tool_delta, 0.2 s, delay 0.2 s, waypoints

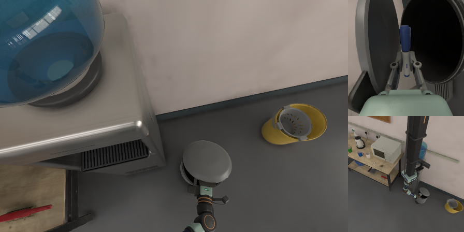R 158 865 35, 15 47 87, -8 88 -46, 15. Base. Camera 1269, 0 93 36, 100 0 0

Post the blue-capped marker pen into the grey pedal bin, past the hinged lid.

R500516493484500500486 B500500500
